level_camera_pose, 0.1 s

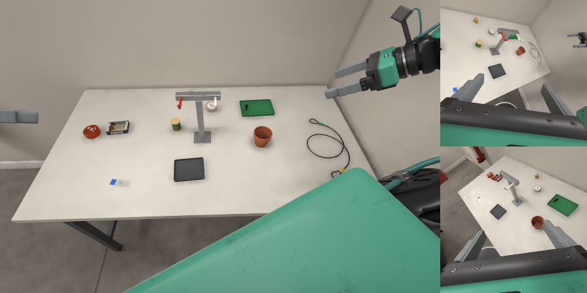R 292 325 455, -69 64 33, 52 12 85, 110. L -382 293 300, 66 57 49, 75 -44 -50, 110. Base. Head -27 52. Camera 768, 0 79 61, 100 0 0
R573581364431564533552512585110 L405573325566557549575456450110 B500500500 E500500

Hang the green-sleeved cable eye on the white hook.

R573582365431564533552512585110 L405573326566557549575456450110 B500500501
